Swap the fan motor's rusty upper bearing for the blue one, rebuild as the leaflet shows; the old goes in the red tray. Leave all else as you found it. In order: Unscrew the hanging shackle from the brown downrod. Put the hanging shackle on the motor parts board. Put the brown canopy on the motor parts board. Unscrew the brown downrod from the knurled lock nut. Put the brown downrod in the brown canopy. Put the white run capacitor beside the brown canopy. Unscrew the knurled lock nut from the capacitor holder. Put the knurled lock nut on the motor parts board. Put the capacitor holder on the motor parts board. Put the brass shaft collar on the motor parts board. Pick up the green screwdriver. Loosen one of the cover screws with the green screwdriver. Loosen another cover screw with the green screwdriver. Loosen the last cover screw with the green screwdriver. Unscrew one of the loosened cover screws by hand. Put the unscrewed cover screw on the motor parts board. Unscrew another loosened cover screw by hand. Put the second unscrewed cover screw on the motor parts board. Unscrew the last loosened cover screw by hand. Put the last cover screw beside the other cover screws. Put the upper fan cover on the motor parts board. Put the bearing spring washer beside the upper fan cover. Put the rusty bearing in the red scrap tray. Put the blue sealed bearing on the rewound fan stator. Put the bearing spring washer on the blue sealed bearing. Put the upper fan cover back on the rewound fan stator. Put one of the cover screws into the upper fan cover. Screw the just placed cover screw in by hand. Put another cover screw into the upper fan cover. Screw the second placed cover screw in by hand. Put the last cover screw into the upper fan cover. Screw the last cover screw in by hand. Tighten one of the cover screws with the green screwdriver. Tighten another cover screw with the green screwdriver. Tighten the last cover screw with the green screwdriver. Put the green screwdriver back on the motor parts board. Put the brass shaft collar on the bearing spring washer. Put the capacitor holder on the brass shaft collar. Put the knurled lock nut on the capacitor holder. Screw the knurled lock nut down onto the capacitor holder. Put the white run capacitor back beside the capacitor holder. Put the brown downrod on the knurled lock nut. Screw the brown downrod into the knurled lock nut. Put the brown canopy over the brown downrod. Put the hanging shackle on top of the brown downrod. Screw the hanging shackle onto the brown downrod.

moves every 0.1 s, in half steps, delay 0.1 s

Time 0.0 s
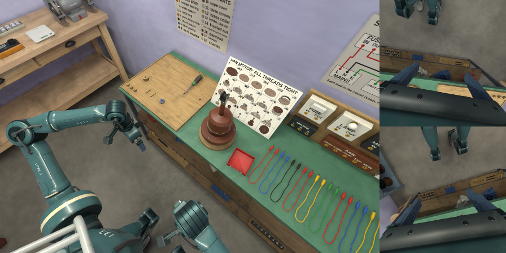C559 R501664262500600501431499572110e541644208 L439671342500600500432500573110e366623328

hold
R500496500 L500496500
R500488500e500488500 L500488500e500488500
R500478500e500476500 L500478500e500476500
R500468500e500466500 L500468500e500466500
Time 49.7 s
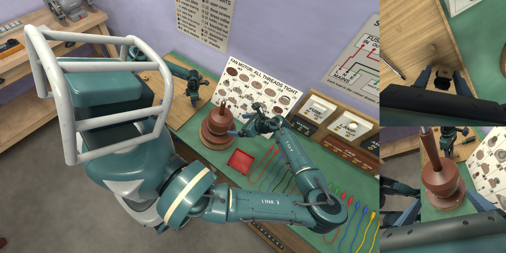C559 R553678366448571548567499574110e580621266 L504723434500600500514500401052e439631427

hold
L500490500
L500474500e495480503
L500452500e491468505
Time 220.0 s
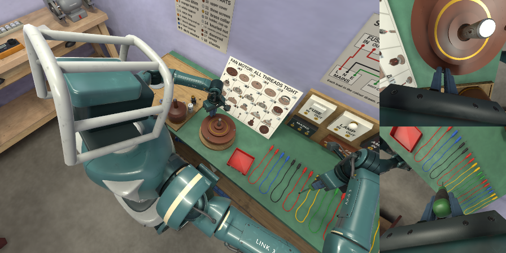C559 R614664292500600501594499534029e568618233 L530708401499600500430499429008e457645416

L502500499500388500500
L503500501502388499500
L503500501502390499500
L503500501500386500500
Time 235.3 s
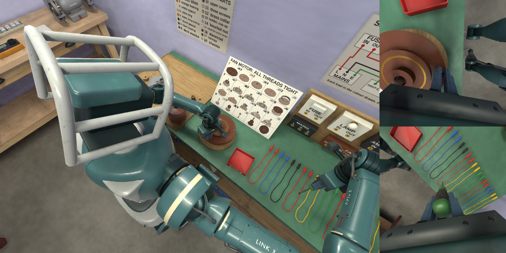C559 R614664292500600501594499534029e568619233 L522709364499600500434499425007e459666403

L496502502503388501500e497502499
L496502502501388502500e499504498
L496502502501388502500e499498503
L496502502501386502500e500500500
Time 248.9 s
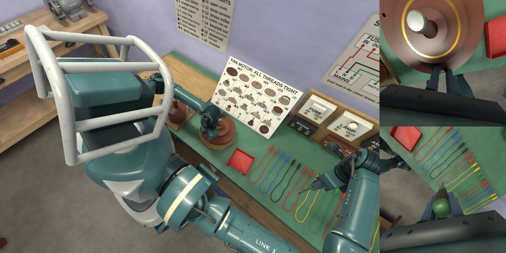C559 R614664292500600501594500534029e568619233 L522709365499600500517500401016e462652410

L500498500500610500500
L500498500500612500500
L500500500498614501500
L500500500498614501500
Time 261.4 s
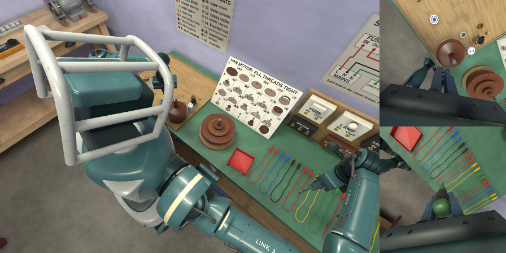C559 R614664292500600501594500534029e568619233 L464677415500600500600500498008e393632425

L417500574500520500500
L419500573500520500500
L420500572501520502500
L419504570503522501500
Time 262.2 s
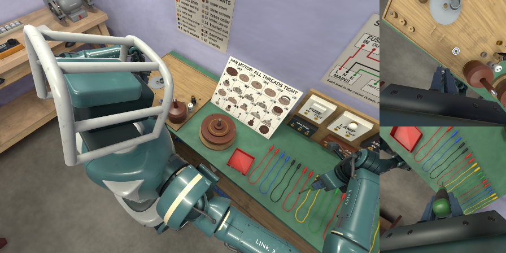C559 R614664292500600501594499534029e568619233 L432684442500600500595500470008e365624409

L437566556500520500500
L436566554502520499500
L432566556502520499500
L435566557502520499500
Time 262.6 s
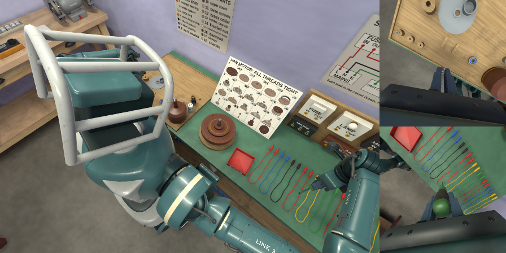C559 R614664292500600501594499534029e568619233 L418698454500600500590500456008e363624407

L437566556500522500500
L442562553500520500500
L454548540503514501500
L469532528503510501500
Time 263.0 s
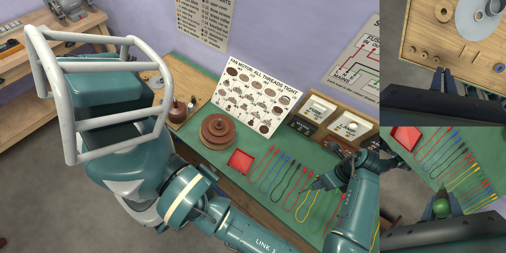C559 R614664292500600501594500534029e568619233 L405712466500600500583500444008e366627409

L484516513
L496504505500502500500
L500500500
hold
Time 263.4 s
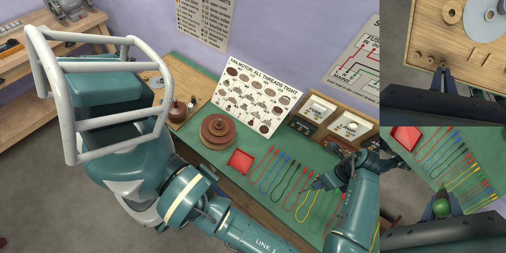C559 R614664292500600501594500534029e568619233 L404713467500600500582500442008e366628409

hold
hold
L500502500
L500506500
L502512499
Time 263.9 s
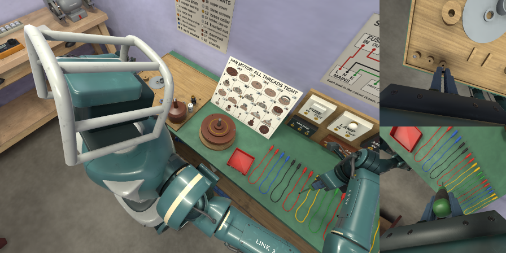C559 R614664292500600501594500534029e568619233 L404714467500600500582500442008e366628410

L503514501
L501516502
L500516500
L500512500
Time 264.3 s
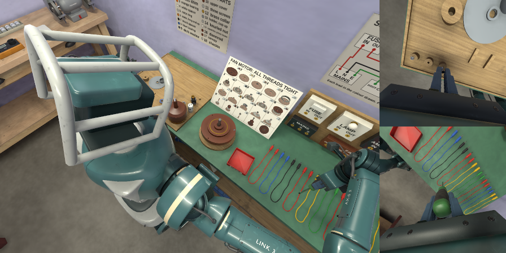C559 R614664292500600501594500534029e568619233 L404717467500600500582500442008e368629410

L500506500
hold
L500502500
hold
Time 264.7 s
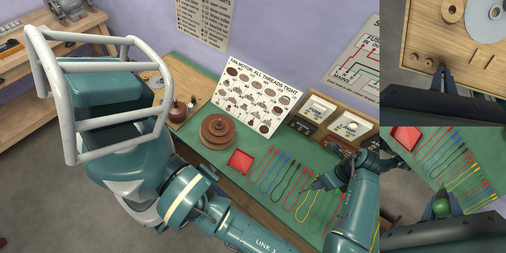C559 R614664292500600501594500534029e568619233 L404718467500600500582500442008e368629411

hold
L500502500
L500506500
L500510500
L500512500
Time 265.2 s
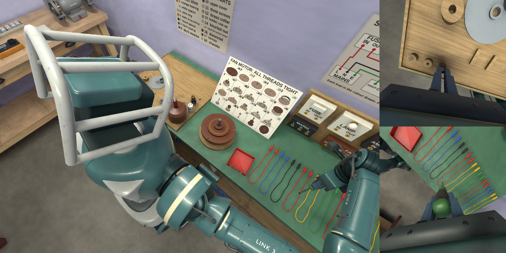C559 R614664292500600501594499534029e568619233 L404720467500600500582500442008e368630411

L500510500
L500508500500500500509
hold
hold
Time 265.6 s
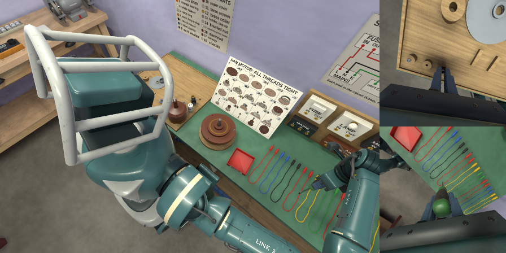C559 R614664292500600501594500534029e568619233 L404721467500600500582500442008e369630411

hold
hold
hold
L500498500
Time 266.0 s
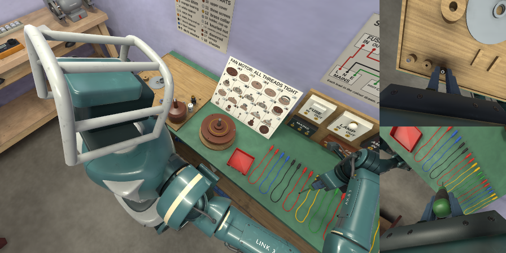C559 R614664292500600501594500534029e568619233 L404721467500600500582500442017e369630411

L500486500
L500474500
L504466498500504500500
L511460494500512500500
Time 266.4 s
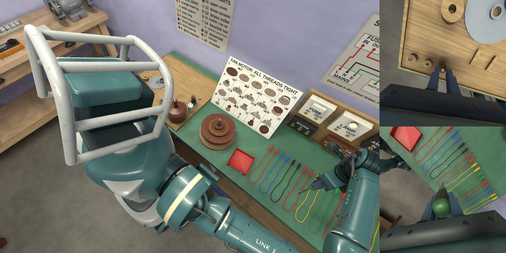C559 R614664292500600501594500534029e568619233 L404718467500600500581500442017e367629410

L524444485500528500500
L536428479500544500500
L545416474500554500500
L548410470498556501500
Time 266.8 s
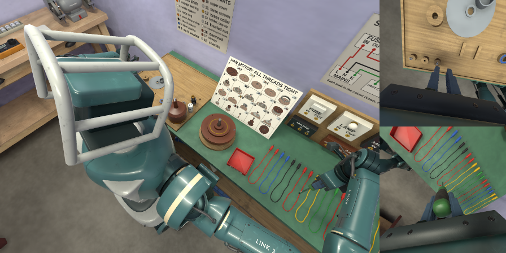C559 R614664292500600501594499534029e568619233 L411702462500600501561501420017e364625408

L549408469498560501500
L552412470498560501500
L563432464499560498500
L572456457499558498500
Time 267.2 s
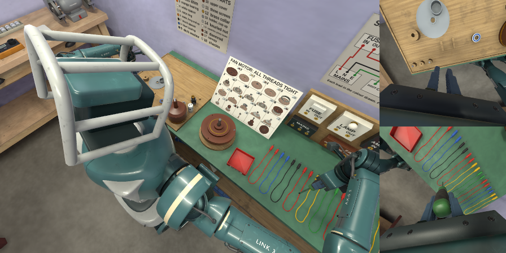C559 R614664292500600501594499534029e568619233 L423684455500600501520501402017e365624408

L584478449498560501500
L591494445498560501500
L595500445500558500500e547518538
L594500446499558498500e556516538
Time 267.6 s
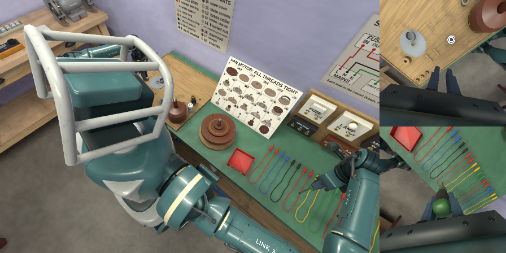C559 R614664292500600501594500534029e568619233 L442681444500600501476500403017e373628415

L596500442499560498500e566518540
L593502441498558501500
L594502443500558500500
L594500443500560500500
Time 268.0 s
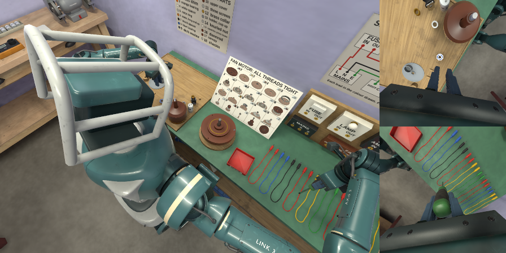C559 R614664292500600501594499534029e568619233 L460681433499600500440500420017e389633423

L593500444499560498500
L595500445499560498500
L595500445500558500500
L594500443500558500500
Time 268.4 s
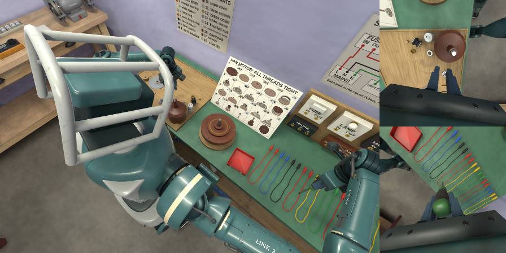C559 R614664292500600501594499534029e568619233 L483681420500600500409500459017e410637428

L594500443500560500500e601502503
L594500443500560500500
L594500443499560498500
L594502443499558498500
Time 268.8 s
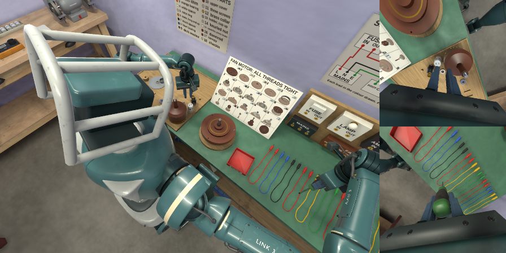C559 R614664292500600501594499534029e568619233 L501681409499600500400499496017e432637427

L596500442499560498500
L596500442500560500500
L594500443500560500500
L593500444499560498500
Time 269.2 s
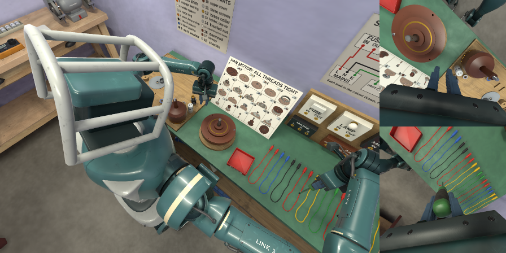C559 R614664292500600501594499534029e568619233 L525681395499600500411499545017e455636420

L591510445499560498500
L586522450501558497500
L578544454501558497500
L570564461499560498500
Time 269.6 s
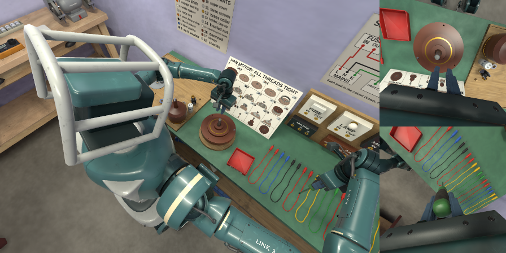C559 R614664292500600501594499534029e568619233 L543686384499600500439500579017e472635407

L568578462499560498500
L563576464501556497500
L549562472501544497500
L529540482499528498500
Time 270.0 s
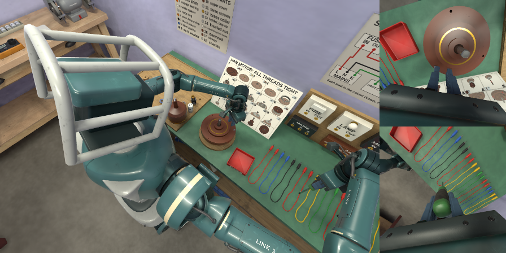C559 R614664292500600501594499534029e568619233 L555700377499600500472500596017e483640392

L514520493500514500500
hold
hold
hold
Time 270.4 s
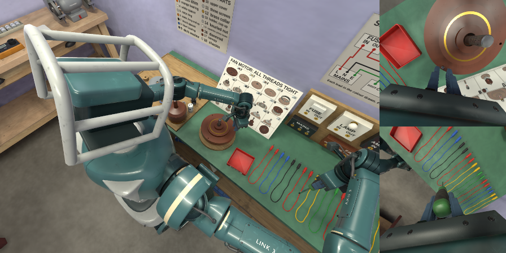C559 R614664292500600501594500534029e568619233 L558703375499600499481500598017e485641389

hold
L501508502
L501514502
L500520500
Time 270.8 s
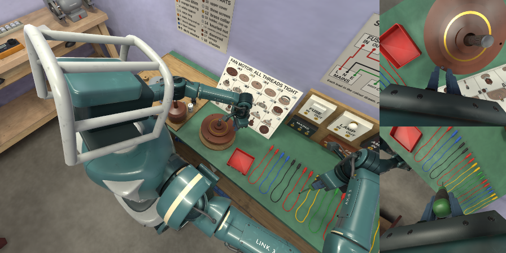C559 R614664292500600501594500534029e568619233 L558705376499600499481500598017e485642388

L500522500
L500520500
L501512502
L501506502
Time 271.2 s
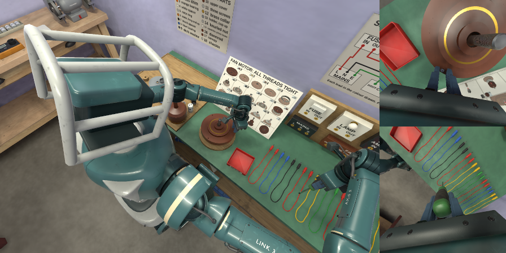C559 R614664292500600501594500534029e568619233 L558709376499600499481500598017e485643387

L500502500
hold
L500500500500500500490
hold
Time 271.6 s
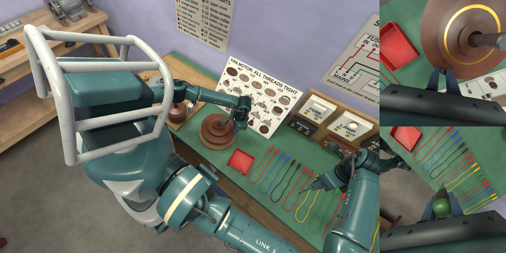C559 R614664292500600501594500534029e568619233 L558709376499600499481500598012e485644387

hold
hold
L498500501500492500497
L498500501500454500500
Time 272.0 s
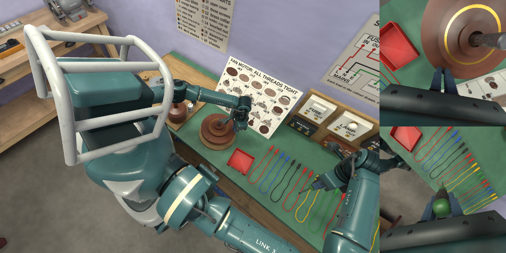C559 R614664292500600501594500534029e568619233 L558709376499600499479500598007e485644387

L499500503500412500500
L498500501500392500500
L498500501500390500500
L500500500500388500500
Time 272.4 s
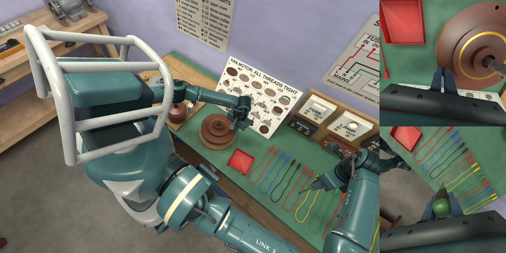C559 R614664292500600501594500534029e568619233 L558709376499600499414500551007e485644387

L500500500500386500500
L500500500500388500500e499510498
L500500500500386500500
L500500500500386500500
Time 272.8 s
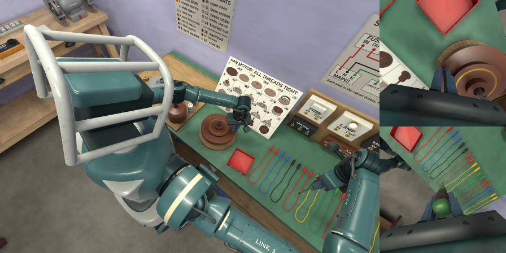C559 R614664292500600501594500534029e568619233 L558709376499600499405499470007e484646387

L502500499500388500500
L502500499500388500500
L503500501500388500500
L503500501500388500500e499510494
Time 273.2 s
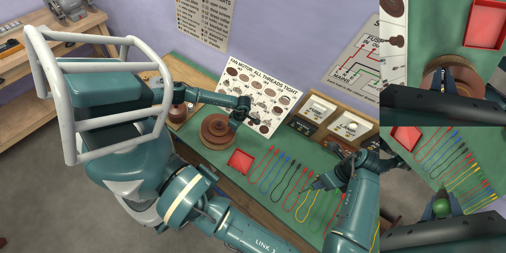C559 R614664292500600501594499534029e568619233 L557709376499600499449499414007e484647387

L503500501502388499500
L503500501502388499500
L504500503500388500500
L504500503500386500500
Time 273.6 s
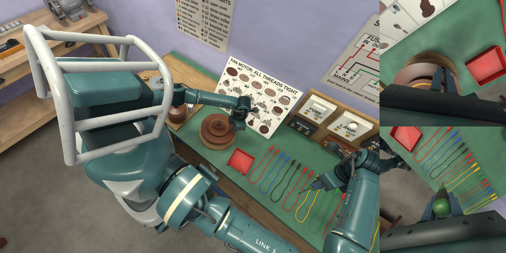C559 R614664292500600501594499534029e568618233 L557709375499600499529499404007e484649386

L504500503502386499500
L504500503502388499500
L502500504502388499500
L502500504502386499500e499514494
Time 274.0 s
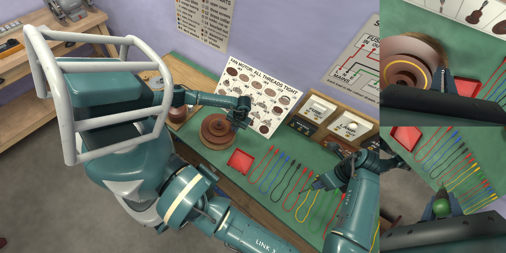C559 R614664292500600501594499534029e568618233 L557709375499600499591501458007e484650385

L502500504502386499500
L502500504502388499500
L502500504500388500500
L502500504500390500500
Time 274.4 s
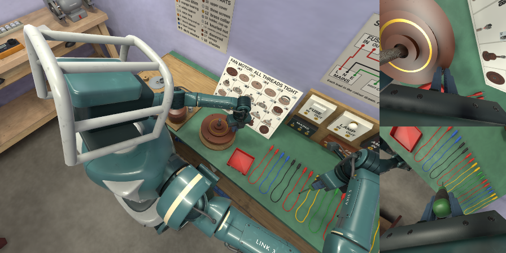C559 R614664292500600501594499534029e568619233 L558709375499600499592501539007e483653384

L500500504503396501500
L500500504503432501500
hold
L499500503500496500500
